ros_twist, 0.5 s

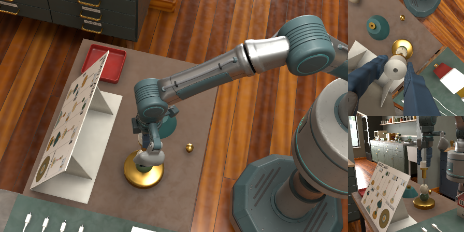R 498 494 1025, -1 0 -100, -73 68 0, 43. Base. Camera 187 976 2241, 22 -43 -88, -81 -58 8

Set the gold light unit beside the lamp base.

twist: {linear: {x: -0.008, y: 0.003, z: 0.178}, angular: {x: 0.00, y: 0.00, z: 0.01}}
gripper: {position: 0.035}
cmd_vel: {linear: {x: 0.000, y: 0.000}, angular: {z: 0.000}}
